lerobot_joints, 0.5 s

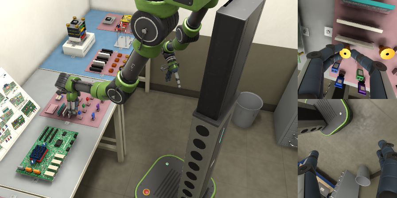R joints 35 19 32 -4 -109 -6, 293 -378 799, -26 18 -95, 83 -46 -31, 126, tips 0 -75 146, 12 74 147, -12 74 147. L joints 6 17 62 30 -70 103, 568 238 893, -8 15 -99, 44 -88 -17, 14, tips 0 14 145, 12 -16 146, -12 -18 147. Torso joints 835. Base. Camera -332 883 2000, 39 -60 -70, -83 -56 2
{"right_j1.pos": 35.2, "right_j2.pos": 18.9, "right_j3.pos": 32.2, "right_j4.pos": -3.8, "right_j5.pos": -109.2, "right_j6.pos": -5.7, "right_grip.pos": 100, "right_thumb_x.pos": 0.0, "right_thumb_y.pos": -74.9, "right_thumb_z.pos": 145.6, "right_index_x.pos": 11.5, "right_index_y.pos": 73.7, "right_index_z.pos": 146.7, "right_middle_x.pos": -11.5, "right_middle_y.pos": 73.7, "right_middle_z.pos": 146.7, "left_j1.pos": 5.6, "left_j2.pos": 17.0, "left_j3.pos": 62.0, "left_j4.pos": 30.1, "left_j5.pos": -70.1, "left_j6.pos": 103.0, "left_grip.pos": 11, "left_thumb_x.pos": 0.0, "left_thumb_y.pos": 13.8, "left_thumb_z.pos": 144.9, "left_index_x.pos": 11.5, "left_index_y.pos": -16.1, "left_index_z.pos": 146.4, "left_middle_x.pos": -11.5, "left_middle_y.pos": -18.3, "left_middle_z.pos": 146.8, "t1.pos": 834.5, "forward.pos": 0.0, "left.pos": 0.0, "turn_left.pos": 0.0}

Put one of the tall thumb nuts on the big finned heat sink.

{"right_j1.pos": 35.2, "right_j2.pos": 19.0, "right_j3.pos": 32.1, "right_j4.pos": -3.7, "right_j5.pos": -109.1, "right_j6.pos": -5.7, "right_grip.pos": 100, "right_thumb_x.pos": 0.0, "right_thumb_y.pos": -74.8, "right_thumb_z.pos": 145.6, "right_index_x.pos": 11.5, "right_index_y.pos": 73.6, "right_index_z.pos": 146.8, "right_middle_x.pos": -11.5, "right_middle_y.pos": 73.6, "right_middle_z.pos": 146.8, "left_j1.pos": 18.0, "left_j2.pos": 11.8, "left_j3.pos": 78.4, "left_j4.pos": 25.0, "left_j5.pos": -72.5, "left_j6.pos": 122.9, "left_grip.pos": 0, "left_thumb_x.pos": 0.0, "left_thumb_y.pos": -10.1, "left_thumb_z.pos": 132.9, "left_index_x.pos": 11.5, "left_index_y.pos": 3.2, "left_index_z.pos": 138.2, "left_middle_x.pos": -11.5, "left_middle_y.pos": 3.2, "left_middle_z.pos": 138.5, "t1.pos": 834.6, "forward.pos": -0.1, "left.pos": 0.2, "turn_left.pos": 0.0}
